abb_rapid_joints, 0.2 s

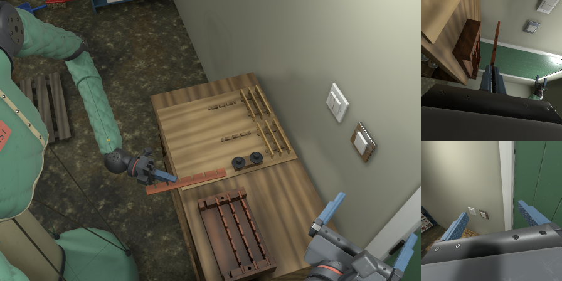R joints 45 32 -3 103 -100 66 -25, 878 -306 692, 65 75 -12, 76 -65 7, 110. L joints 2 47 -63 123 -76 -46 10, 500 99 126, 93 -36 -3, 2 -4 100, 5. Torso joints 890. Camera 612 -566 1285, 1 58 -81, 100 -2 0
T_ROB_R: MoveAbsJ [44.6,32.3,-3.5,103.4,-99.6,65.6,-25.1], vmax, fine, tool0;
T_ROB_R: g_MoveTo 110.0;
T_ROB_L: MoveAbsJ [1.7,47.3,-63.1,123.4,-75.9,-46.5,10.0], vmax, fine, tool0;
T_ROB_L: g_MoveTo 4.6;
Set_torso [889.9];

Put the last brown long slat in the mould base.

T_ROB_R: MoveAbsJ [44.6,32.3,-3.5,103.3,-99.6,65.6,-25.1], vmax, fine, tool0;
T_ROB_L: MoveAbsJ [5.8,49.5,-64.4,125.7,-67.4,-40.8,0.2], vmax, fine, tool0;
T_ROB_L: g_MoveTo 0.4;
